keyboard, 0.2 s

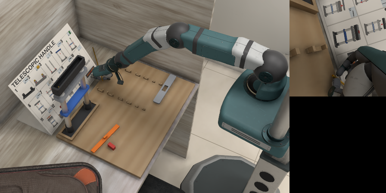R -197 1437 1235, 3 94 33, -100 0 7, 2, tips 18 36 105, 18 62 109, 7 45 65. Base. Camera 1456, 0 79 62, 100 -1 0

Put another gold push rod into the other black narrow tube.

> d2 x1
